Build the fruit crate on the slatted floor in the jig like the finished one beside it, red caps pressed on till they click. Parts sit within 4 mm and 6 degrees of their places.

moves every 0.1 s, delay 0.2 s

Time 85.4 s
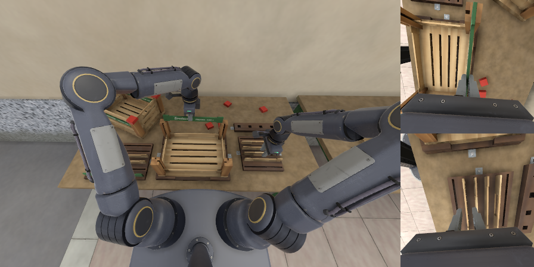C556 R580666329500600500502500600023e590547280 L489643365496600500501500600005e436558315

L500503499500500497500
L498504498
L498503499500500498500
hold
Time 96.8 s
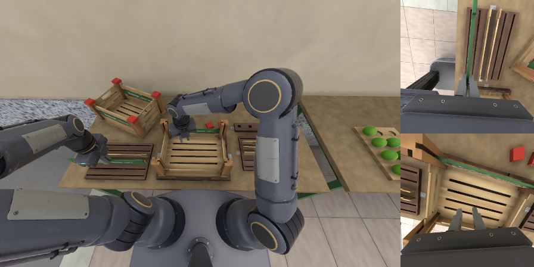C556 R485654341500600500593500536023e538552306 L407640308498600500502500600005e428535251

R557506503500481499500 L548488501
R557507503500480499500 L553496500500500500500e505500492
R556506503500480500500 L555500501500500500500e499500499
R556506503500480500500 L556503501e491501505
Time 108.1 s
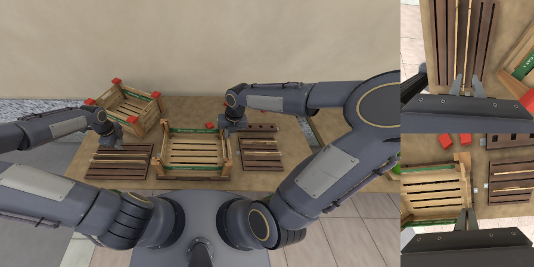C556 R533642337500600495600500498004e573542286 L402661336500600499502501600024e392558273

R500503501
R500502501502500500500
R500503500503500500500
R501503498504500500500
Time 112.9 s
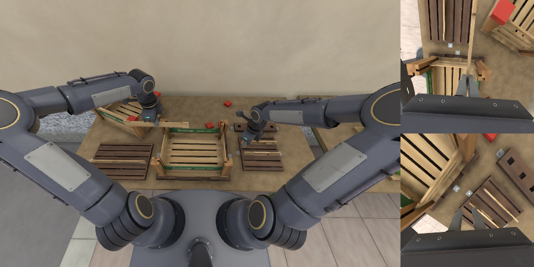C556 R559659337500600500567500574023e586547286 L452637353498600500502501600005e406556295

R521506499500480500500 L554500515
R521505500500481500500 L551500514
R521506499501481500500 L544501512
R520506499501481500500 L535502510500500500500
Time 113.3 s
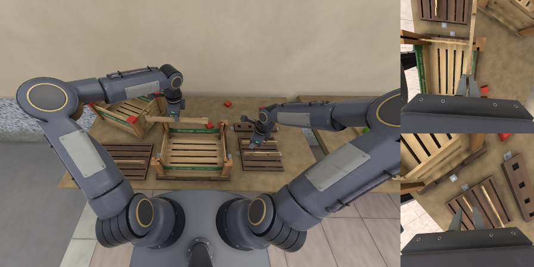C556 R568662337500600500543500590023e590549285 L476638360497600500502500600005e418562312

R520506499500481500500 L523504507
R519505500500482500500 L513506504
R514504500500487500500 L505506501
R508502499500492499500 L501503499
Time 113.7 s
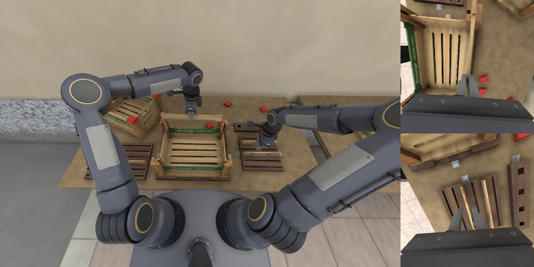C556 R577665337499600500517500599023e594551284 L491639365496600499502501600005e430566320

R503500499500496499500
L499500499
hold
hold
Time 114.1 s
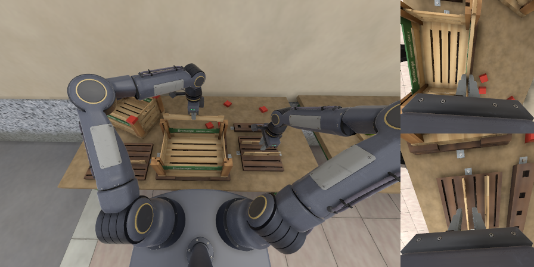C556 R581666337500600500502500600023e596552284 L493641365497600500502500600005e432567321

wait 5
R499499499 L498500499
R498499499
L498499499
hold
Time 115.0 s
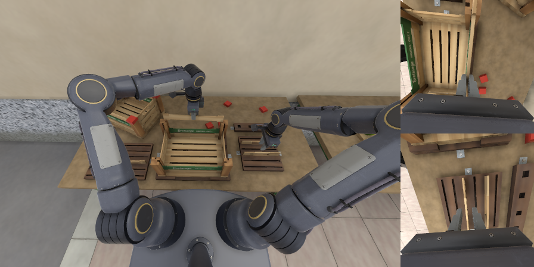C556 R581666338500600500502500600023e596552284 L492641365497600500502500600005e431567321

hold
L499501498
L499503498
L499505499
L499505499
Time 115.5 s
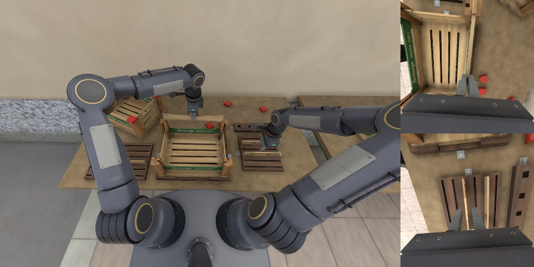C556 R581666338500600500502500600023e596552284 L492641365497600500502500600005e431567321

L501504499
L502502499
L501502499500500499500
L499503499500500498500
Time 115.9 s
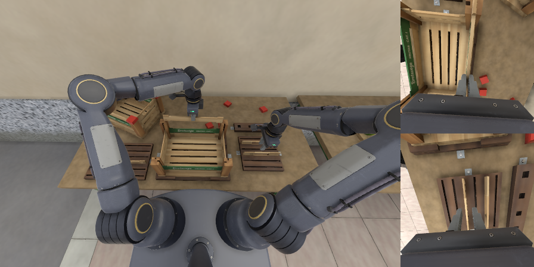C556 R581666338500600500502500600023e596552284 L492643365497600500502500600005e431568322

L498503499500500497500
L498502499
L499501499
hold
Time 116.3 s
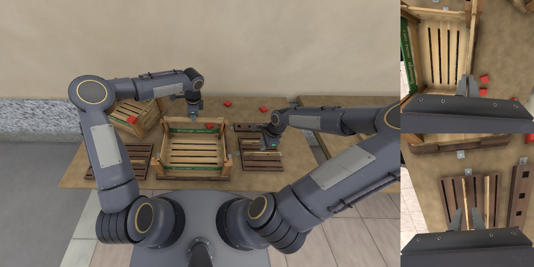C556 R581666338500600500502500600023e596552284 L493645365499600499502501600005e430569322

hold
hold
R504504498 L499507499e497507504
R508511497 L499516499
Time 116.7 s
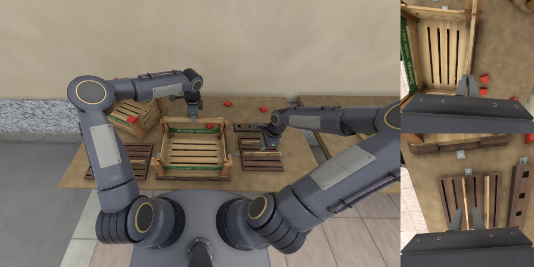C556 R581666338500600500502500600023e596552284 L493645365500600499502501600005e430569322

R512521496 L499526499500500499500
R514529495 L500529499
R511533496 L499522499
R506532497 L499512499
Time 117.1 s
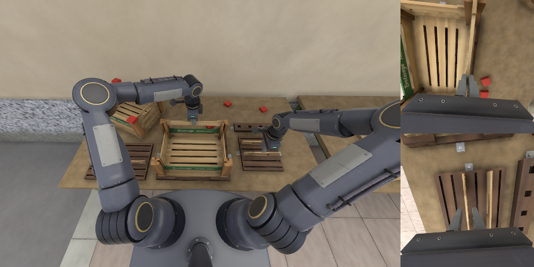C556 R585673337500600500502500600023e598555286 L492653365500600499502501600005e429572324

R501523498
R500513499501500500476 L499500499500500500519
R499506499
hold
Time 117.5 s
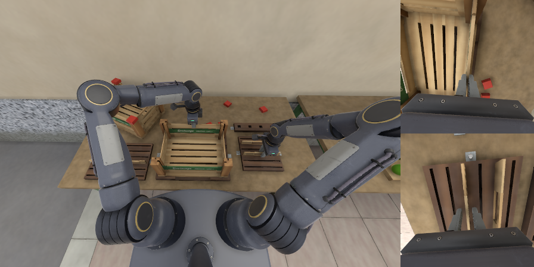C556 R587685336500600500502500600023e601561292 L492658365500600499502501600005e429575325

hold
hold
hold
hold
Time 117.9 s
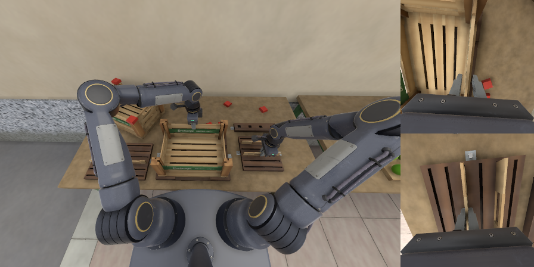C556 R587686336500600500503500600005e601562293 L492658365500600499502501600024e429575325

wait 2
R500492499 L500492499
R499483499 L499482499
R498469499 L495471497
R496458499500501500500 L489466494
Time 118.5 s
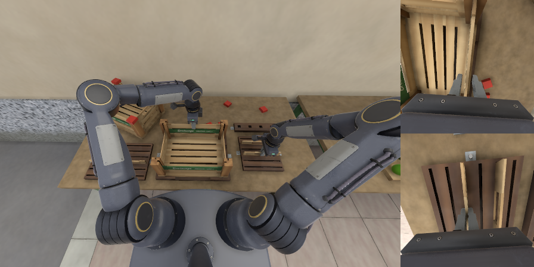C556 R587684336500600500502500600004e601562293 L492656365500600499502501600024e429574325

R488454500500504500500 L476475489
R479459499499507500500 L463491484e471489479
R467464500499511500500 L453502480e464491475
R459470500500514499500 L448508478e464490471
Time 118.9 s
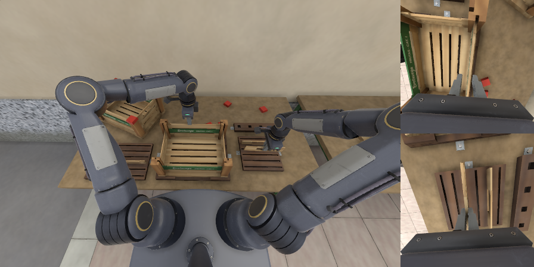C556 R584667336500600501506499600004e597553284 L485645362500600500502500600024e425568319

R454475500500516499500 L448509477e467490468
R451477500500517500500 L447510476e469490465
R450478500499518500500 L448510477e474490464
R448477500499518500500 L448510477e477490463
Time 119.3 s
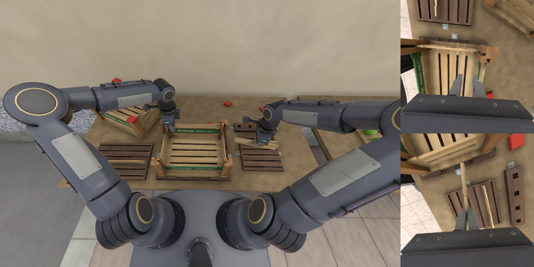C556 R567655336501600500527500596004e590547280 L465648354500600500502500600024e411563307

R449477500500518500500 L448510477e481491463
R450478500500518500500 L448509477e484491464
R450479500500518500500 L448509477e488491464
R448481500500518500500 L448509477e491492466
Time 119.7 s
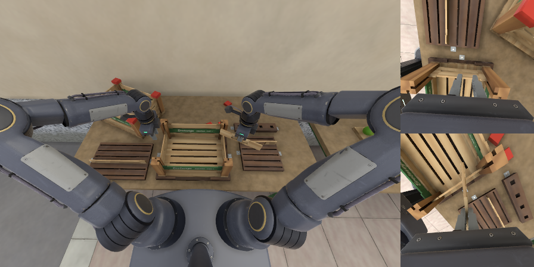C556 R546646337501600499551500586004e583544283 L442653344501600500502500600024e401558291

R448485500500518499500 L449509477e494493468
R448489500499518500500 L449509477e495494471
R447494500499517500500 L451509478e496496475
R446497499500518500500 L454509479e497498478
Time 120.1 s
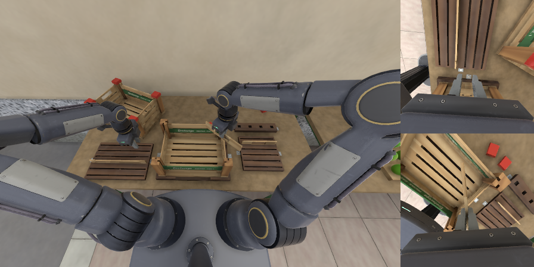C556 R524639337502600498571499570004e575544290 L421657335501600500502500600024e396555276

R445499499500518500500 L465506484
R447499500500518500500 L478503490
R446500500500518500500 L490501495
R446500500500518500500
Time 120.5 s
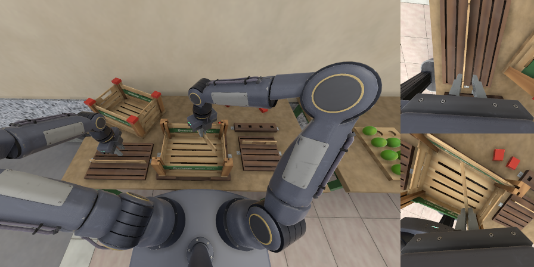C556 R501637338502600497587500550004e561546299 L403660328501600500502500600024e395554267

R447499500500517501500e460513514 L501499499
R447499500500517501500
R446500500500517501500
R449500499500517500500
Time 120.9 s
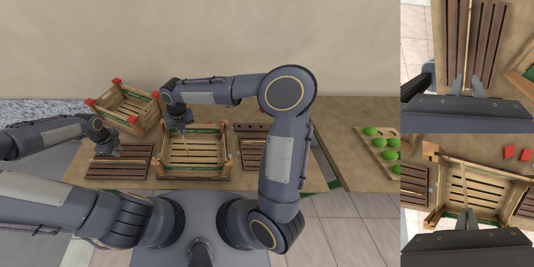C556 R478637338501600496597500526004e544551305 L402661327500600500502500600024e395554266

R457501499500514500500
R467503499500511501500
R479505500500507501500
R489506500500504500500
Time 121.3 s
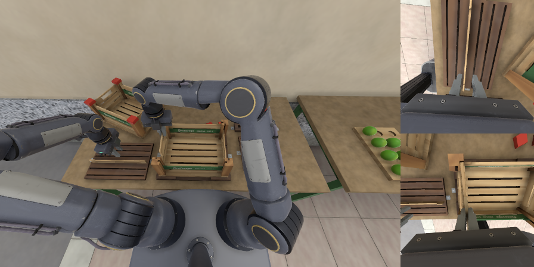C556 R457638338501600495600499503004e526557308 L402661327500600500502500600024e396554266

R496505499
R500503499
hold
hold
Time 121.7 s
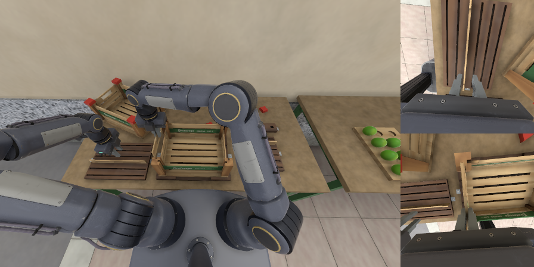C556 R452640339500600495600499498004e520561308 L402661327500600500502500600024e395554266

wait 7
R502500499 L502499499
hold
R502499499 L502499500
hold
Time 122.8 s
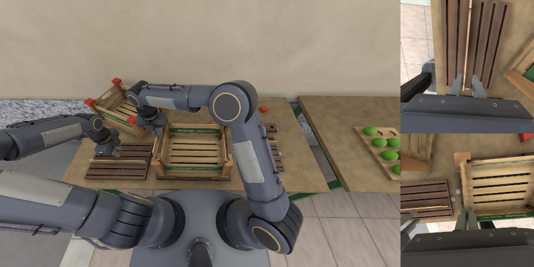C556 R453641339500600495600499498004e520561308 L402661327500600500502500600024e395554266

L501499499
hold
R501501499500500501500
R501503499
R501504499
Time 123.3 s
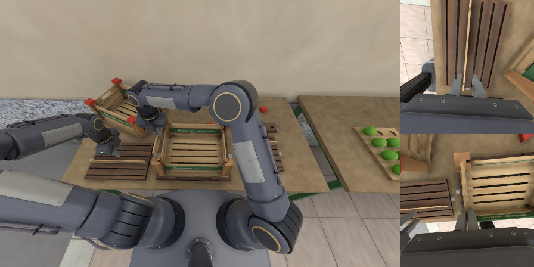C556 R453641339500600495600500498004e520560308 L402661327500600500502500600024e395554266

R501504499
R501504500
R501503501
R501502501502500500500
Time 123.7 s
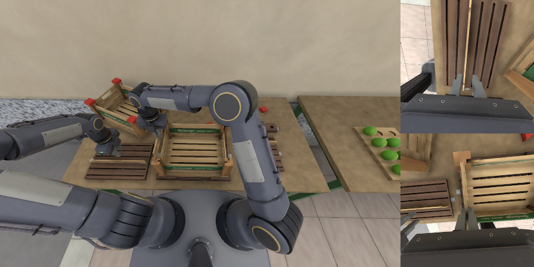C556 R453643339500600495600500498004e521561309 L402661327500600500502500600024e395554266

R501502500504500500500
R501502498504500500500
R501503497503500500500
R501502498502500500500
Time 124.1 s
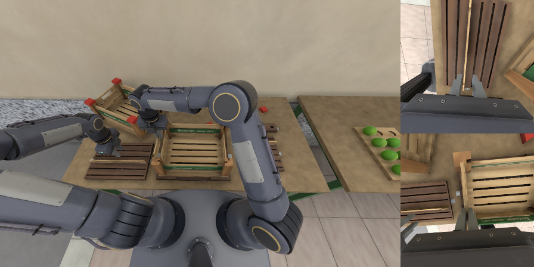C556 R453644339500600498600500498004e520561308 L402661327500600500502500600024e395554266

hold
hold
R501506498 L497503498
R501515498 L492509498
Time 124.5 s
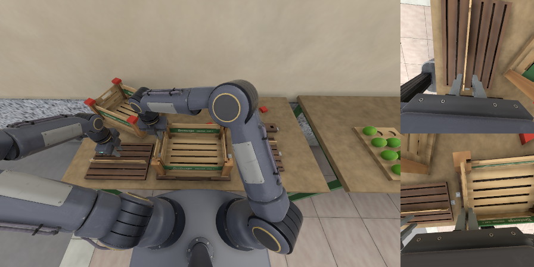C556 R453645339500600500600500498004e520560307 L402661327500600500502500600024e395554266

R501526499 L483519497
R501530500 L477527496
R501523499 L477532495
R501512499 L481534496
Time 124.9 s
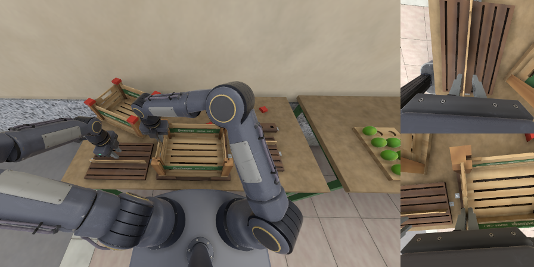C556 R453653339500600500600500498004e519562309 L397667327500600500502500600024e393556267

Re501503504 L489532497
L495529498
L500520499e490516506
R501500499500500500519 L501511499501500501476
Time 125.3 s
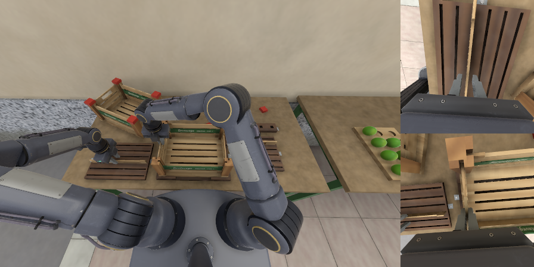C556 R453658339500600500600500498004e518564310 L390681326501600499502501600024e385566270

L501505499
L501502500500500500500
hold
R501499499
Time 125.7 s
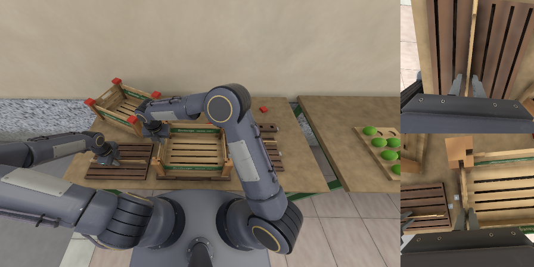C556 R453658339500600500600500498014e518564311 L390686326500600500502500600024e383570272

hold
hold
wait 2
R501492499 L501492499
R502482499 L501482499
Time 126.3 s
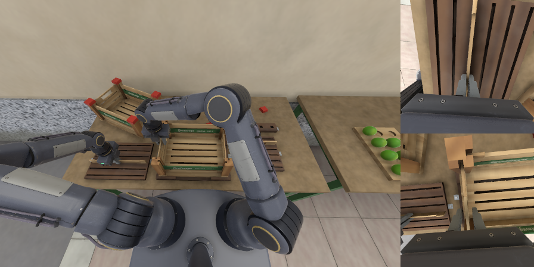C556 R453658339500600500600500498023e518564311 L390686326500600500502500600005e382570272

R505471499500499500500 L503468498
R511465500500496500500 L507457498
R526472502500491500500 L514453497
R540483505500487500500 L520452497
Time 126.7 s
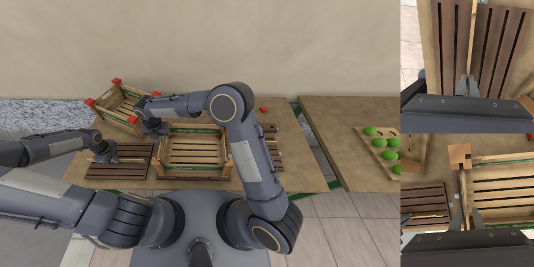C556 R454651339500600500600500498023e520562309 L390679325500600500502500600005e386565270

R550493507500484500500 L525452496
R555497507500482500500 L528452495500500501500
R556499506500481500500 L530455495
R557499506500481500500 L531458495
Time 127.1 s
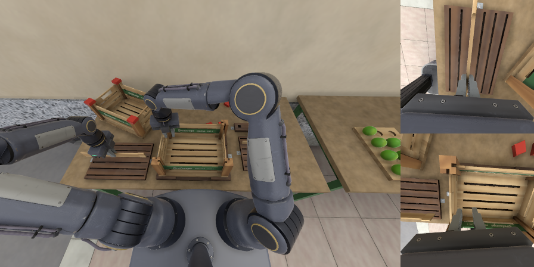C556 R468643341500600500599500516023e533555308 L398659324500600500502500600005e398551263

R556500506500481500500e544495497 L534465494
R556501507500481500500 L540473493
R556504507500481500500 L546484492
R556507507500481499500 L550492492500500501500
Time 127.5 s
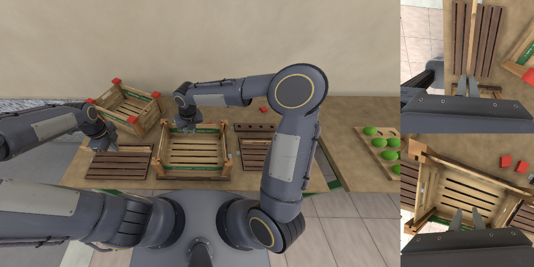C556 R491643344499600500591500542023e552551306 L410642323499600500502500600005e416539257

R554511506500481499500 L552497492
R552513506500481500500 L552499492
R553515506500481500500 L553499492
R553515507500481500500 L554499492e462515520
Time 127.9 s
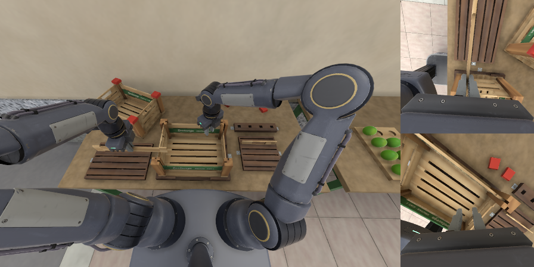C556 R514646347500600500575500566023e567550303 L431637319498600500502500600005e425536254

R552515506500482499500 L552500492e452523536
R552515507500482499500 L552500492500500500500e461524548
R552514506500481500500 L553500492e482520556
R554515506500481500500 L555499492e498516559
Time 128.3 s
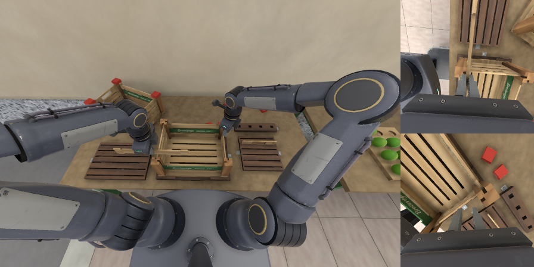C556 R537653350499600500555501584023e579552300 L453637316498600500502500600005e413541262

R554515506501481500500 L554499492e512513558
R552515507501481500500 L551500492501500500500e522511552
R551515507500481500500 L544501492
R548514505500483499500 L535503494
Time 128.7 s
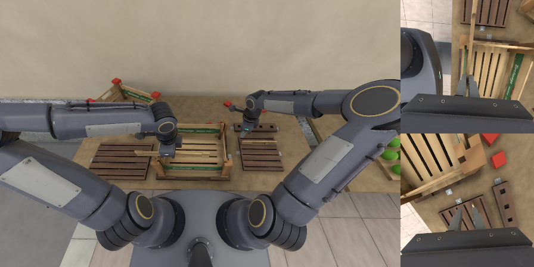C556 R559660353499600500530500595023e590555297 L475638313497600499502501600005e411548285

R537510504500487499500 L523505496
R523506502501491500500 L513506497
R511502501 L504505498
L501503498
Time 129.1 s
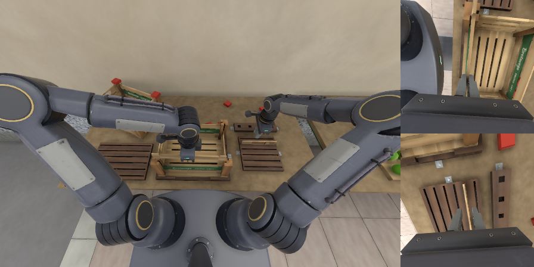C556 R579665355500600500506501600023e598561295 L490639310496600500502500600005e420551300

R499499499500500499500
L499500499
hold
hold
